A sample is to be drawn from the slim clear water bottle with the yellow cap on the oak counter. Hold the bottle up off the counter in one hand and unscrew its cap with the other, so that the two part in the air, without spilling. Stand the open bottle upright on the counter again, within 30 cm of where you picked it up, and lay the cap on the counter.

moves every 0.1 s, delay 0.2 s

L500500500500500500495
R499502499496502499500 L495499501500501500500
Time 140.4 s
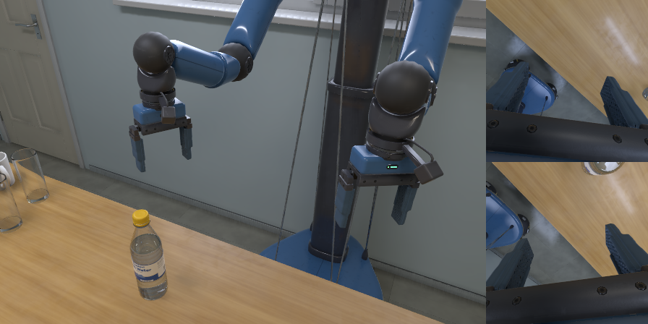C532 R458613429499600494416496446094e494580499 L553610378494599492401493485094e591581449

R496504497489504498500 L486498503499503501490
R494505496485506498500 L478497505498505501500
R495505496484506497500 L473496507497507501494
R496504496483506497500 L470496507497509502500
R496503496484506497500 L469496506497510502495
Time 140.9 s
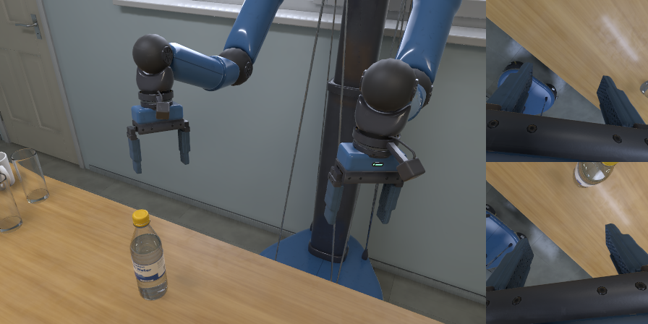C532 R456615427501597474412489454094e494586506 L545609380492599490401491493078e587580450

R497502495484506496500 L469496506496511502500
R498502495484505495500 L471497506496511502495
R498502496484505495500 L472497505496511502500
R497501496484505495500 L472496505495512502500
R497501497484505495500 L473497506495512502500
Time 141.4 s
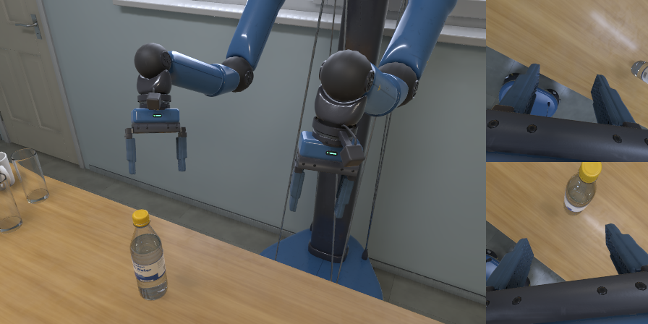C532 R454616425504584446406484469094e496595517 L528608383486598485402488514068e580577453

R497501497484505494500 L473497506495511501500
R497500497484504494500 L472496506495511501500
R496500497485504494500 L472496505495511501500
R497501497485504493500 L471496506495511501500
R497501497484503493500 L469497506495510501500
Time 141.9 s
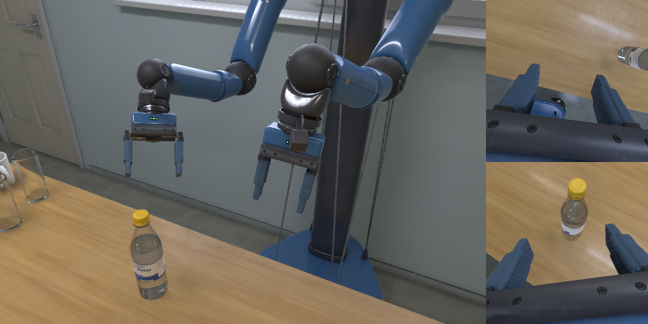C532 R452617423506563423402487482094e499601527 L512606386480596480408488537068e574575455

R497501497484503493500 L469496506496509501500
R496501497484503493500 L472496506496508501500
R495502497485502493500 L476497505497506501500
R494503498486502493500 L480498504498504501500
R495503499490502495500 L488498502498503501500
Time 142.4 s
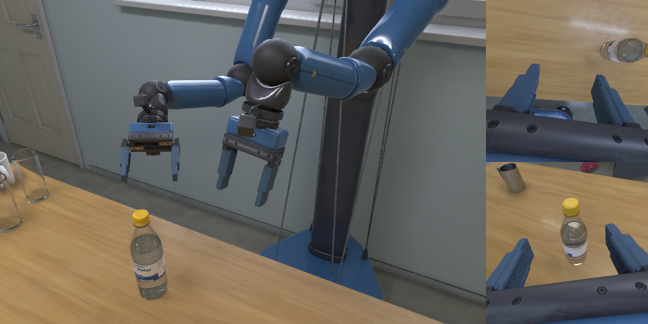C532 R450618421508537407401497490094e500604533 L496604390475594476415491552068e567569457

L495499501
R501499500499500500500 L500499501500500500500
R501499500
hold
hold
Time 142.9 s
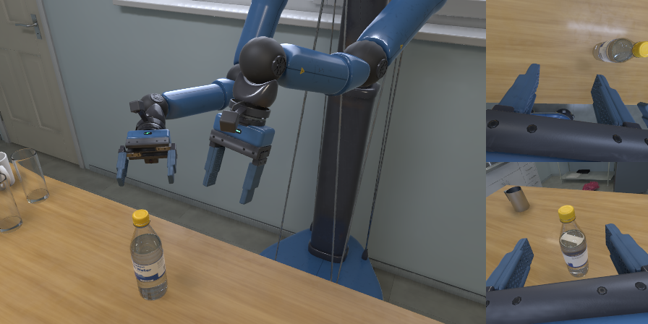C532 R449618421508527404400500492094e500604534 L493604390474593475417491554068e565567458

hold
R500502500
R501504500e500505500 Le499503499
R501507500e500509500 Le499505499
R500509500e500511500 Le498507498
R500511500e500512500 Le498507498
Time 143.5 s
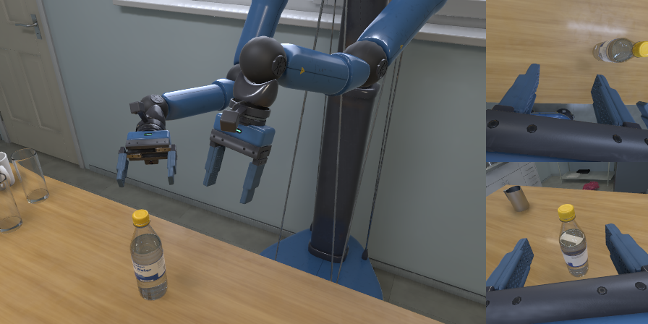C532 R449620421508528404400500492094e500606534 L493604390474593476417491554068e565569457

R500514501e500515500 Le498509498
R500516501e500517500 L500498500e497510497
R500518500e500519500 Le497511497
R500519500e500520500 Le497511497
R500519500e500520500 Le497511497
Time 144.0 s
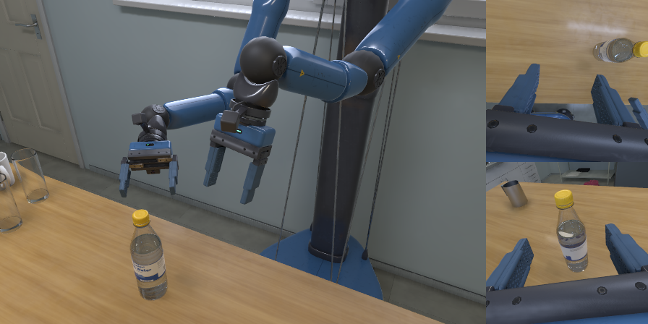C532 R449628421508528404400500492094e500615534 L493604390474593475417491554068e564574456

R500520500e500520500 Le497510497
R500520500e500520500 Le497510497
R501520500e500520500 Le497510497
R500519501e500520500 Le497510497
R500518501e500520500 Le497509497
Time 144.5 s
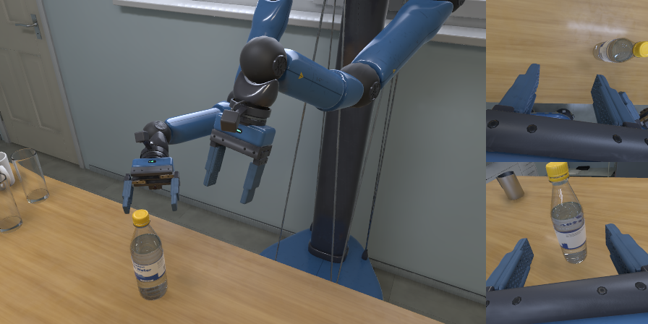C532 R449639421508528404400500492094e500626534 L493604390474593475417491554068e562581455

R500516500e500519500 L500500500e497508497
R501515500e500516500 Le497507498
R501513500e500513500 Le498506498
R500510500e500511500 Le498505499
R500507500e500508500 L500500501
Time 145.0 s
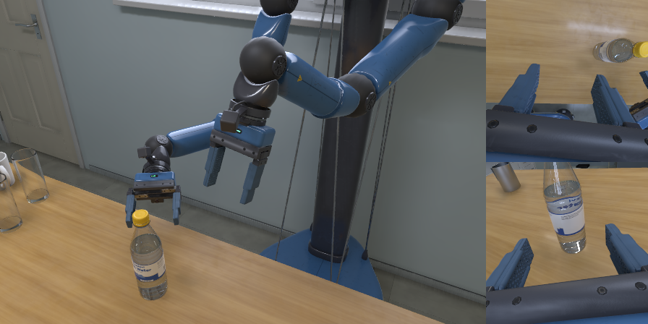C532 R449649421508528404400500492094e500636534 L493604390474593475417491554068e561585453

R500505501e500505500
hold
hold
hold
hold
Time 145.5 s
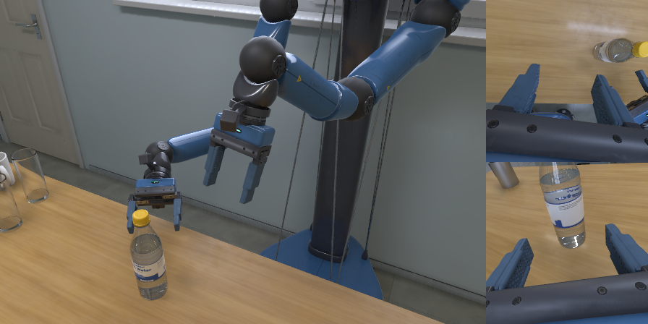C532 R449652421508528404400500492094e500638534 L493604390474593475417491554068e560586453

R501502487
R503503473
R504504465
R503505462
R504503462
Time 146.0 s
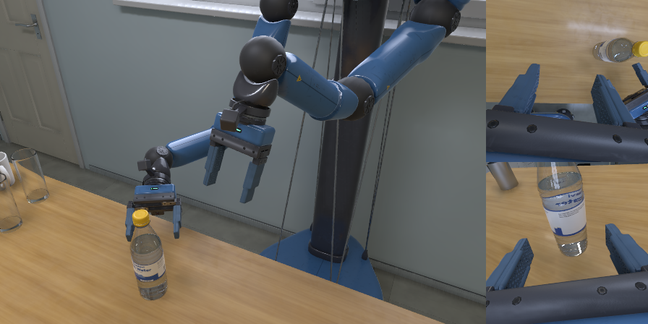C532 R450653411508527404400500492094e498635527 L493604390474593475417491554068e560586453

R504501464500500500488
R503500469
R502500477
R502500488
hold
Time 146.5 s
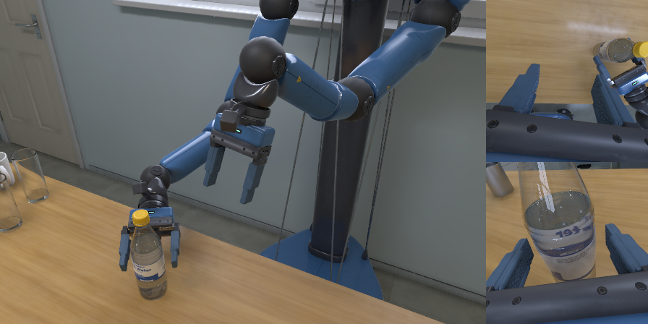C532 R451655392508527404400500491094e492624512 L493604390474593475417491554068e560586453

R500500500
R500499501500500500476
hold
hold
hold
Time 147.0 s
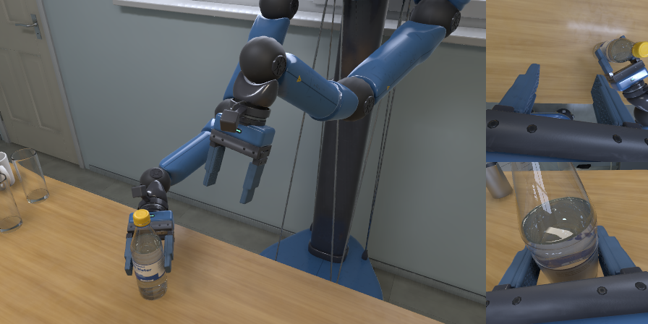C532 R451654391508527404400500492066e492623512 L493604390474593475417491554068e560586453

hold
hold
R500495500500500500494
R500489500
R500480500
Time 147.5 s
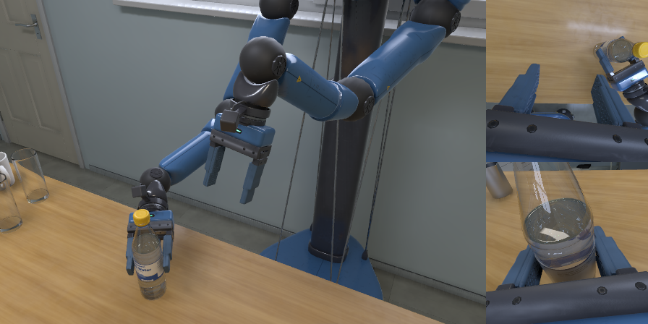C532 R451654392508528404400501492063e492624512 L493604390474593475417491554068e560586453

R501476500
R501477501
R500481501 L501499501
R500489500
R500495500
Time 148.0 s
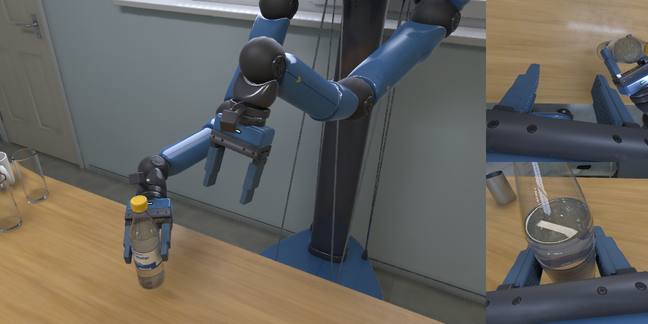C532 R451644391508528404400500492062e493625513 L493604390474593475417491554068e560586453

hold
hold
hold
hold
hold
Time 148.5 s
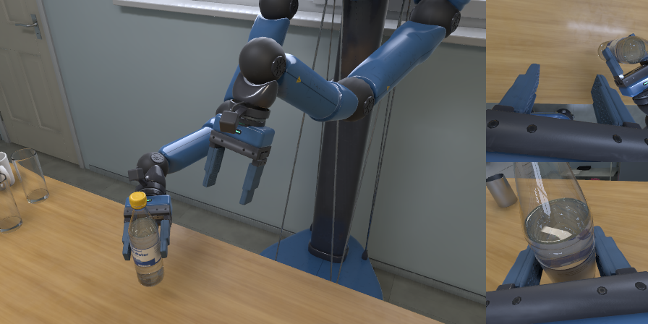C532 R451643391508528404400500492062e493625513 L493604390474593475417491554068e560586453

R501497501
hold
hold
hold
R509499507499500505500 L496500510502502501500
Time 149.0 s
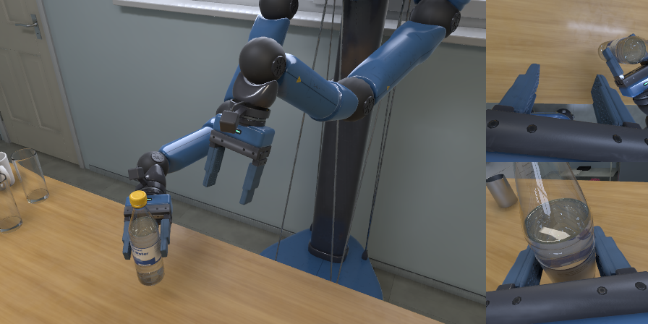C532 R451643391508528404400500492062e493625513 L493604390474593475417491554068e560586453

R518498513499500509500 L490500520504504501500
R522498516499500511500 L486500527506505502500
R521497516498500513500 L484500529507507503500
R521498515498500514500 L483504529508508503500
R521498514498500514500 L483508527507507502500
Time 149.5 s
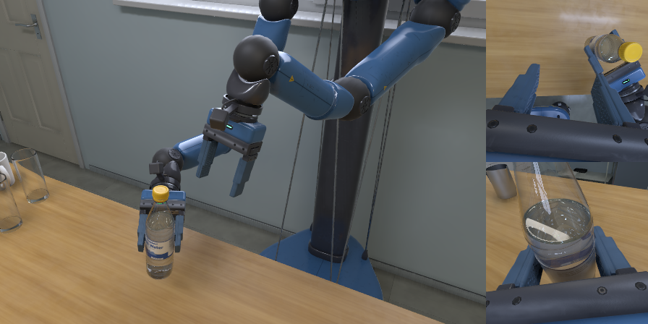C532 R460643397503527404402483492062e501633521 L487605401470594486422484560068e558586455

R518498513499500511500 L485514519505505502500
R516498511499500507500 L487519512504503502500
R509498506 L491517506
R503499502500499501500 L494514502
L497508500
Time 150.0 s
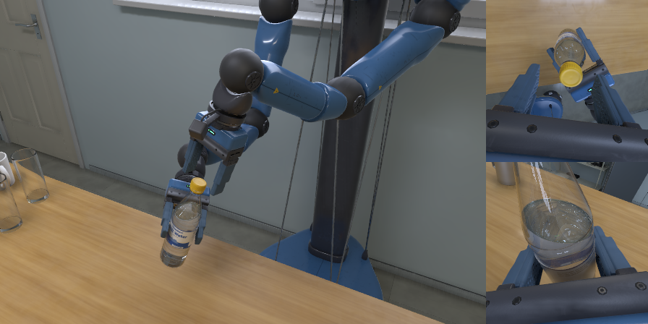C532 R468643403498526403406466493062e509639529 L479613410466594497427476564068e557588458

hold
hold
hold
hold
hold
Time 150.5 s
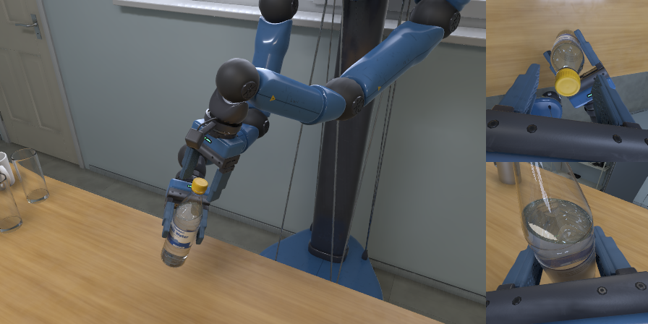C532 R468643403499526403406466492062e509639529 L478615410466594497427476564068e557588458

L501499501
L501498501
hold
hold
hold
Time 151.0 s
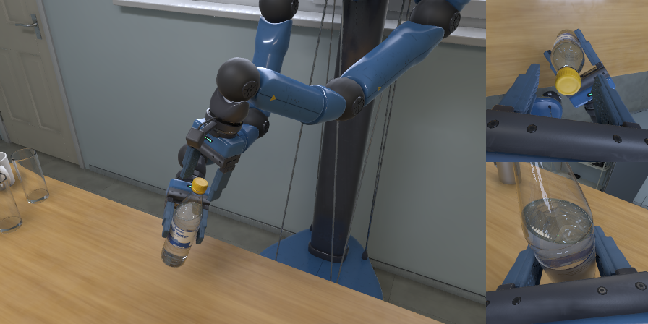C532 R468643403499526403406466492062e509639529 L478615410466594497427476564068e557588458

L501498501500500500480
L501498502499500500460
L501498502499500500460
L501499502500500500460
L500499501500500500460
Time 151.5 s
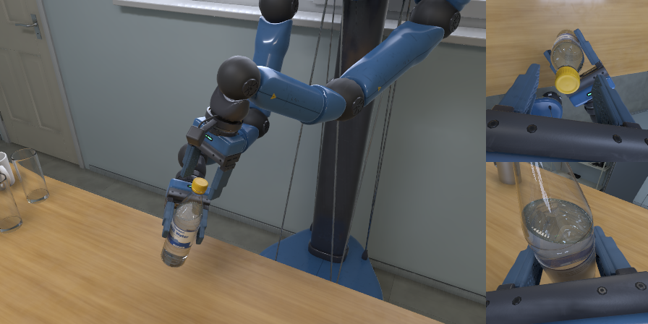C532 R468643403499526403406466492062e509639529 L478614410466594496427476565061e557589459

L500499500500500500460
L501499500500500500468
hold
hold
hold
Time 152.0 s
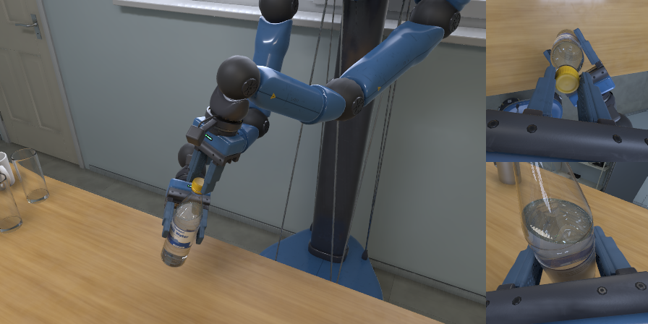C532 R468643403499526403406466492062e509639529 L478614410466594497427476564031e557589458

hold
hold
hold
L500499501504490500500
L501499501508478500500
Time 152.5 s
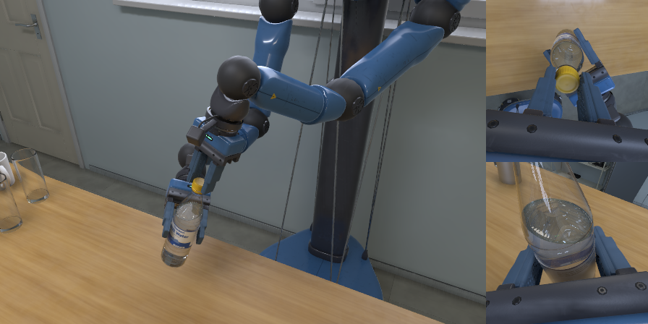C532 R468643403499526403406466492062e509639529 L478614410466594497428476565030e557589458

R500498500499501501500 L501499501512465501500
L501499501516455502500
L501499501518451502500
R500499501500501500500 L500499501518450502500
L500499501518450502500
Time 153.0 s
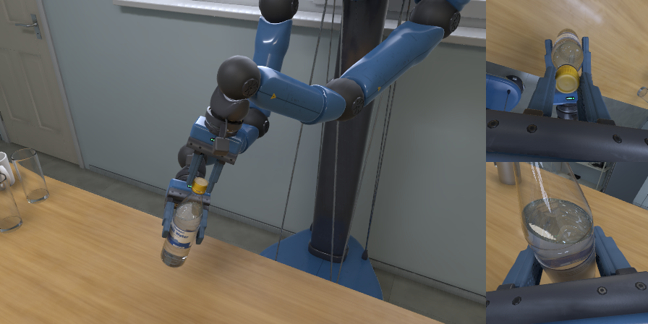C532 R468643403499525403406466492062e509639529 L478614410466594497406466497030e557589458

R501498501 L500498501518450502500
L501498500518450502500
L501499500518450502500
L501499500517450502500
L501499500517450501500
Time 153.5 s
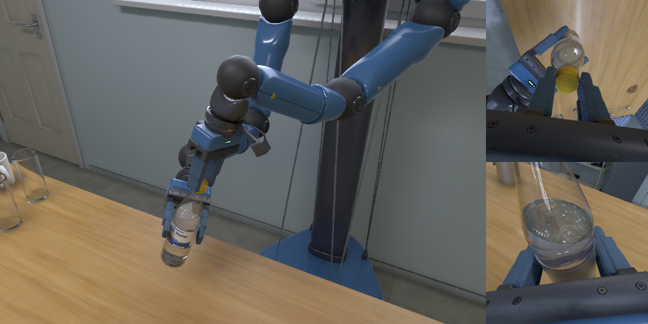C532 R468643403498526403406466493062e509639529 L478614410466594497455481413030e557588458

L500499501517450501500
L500499501517450502500
L501499500517450502500
L501499500518451502500
L501499500518450502500
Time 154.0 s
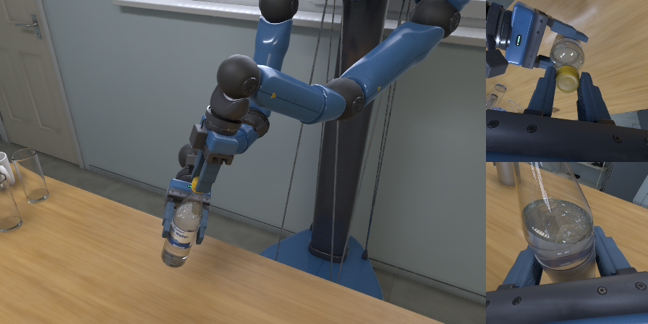C532 R468643403498526403406467493062e509639529 L478614410466594497546514412030e557588458

L501498500517450501500
L501499501517451501500
L501499501517450501500
L501499501518450501500
L501499500518450501500
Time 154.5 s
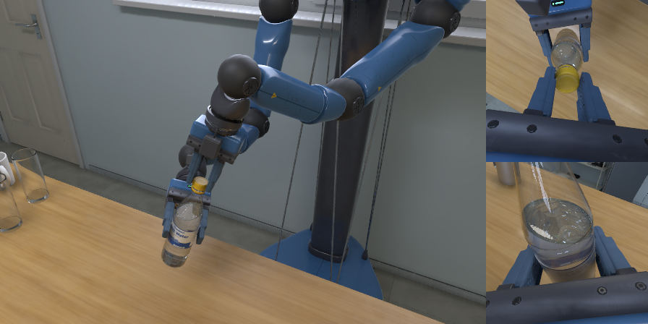C532 R469643403499526403406467492062e509639529 L478614410466594497594534495030e557588458

L501498500518450501500
L502497501518450501500
L502497501518450501500
L502497501518450501500
L501496501518450501500
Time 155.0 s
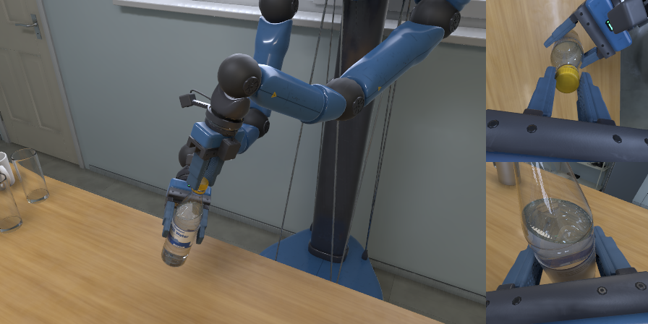C532 R469643403498526403406466493062e509639529 L479613410466594497552522582030e557588458

L501497501517452502500
L501497501514458502500
L501498501512466501500
L501498501507481501500
hold
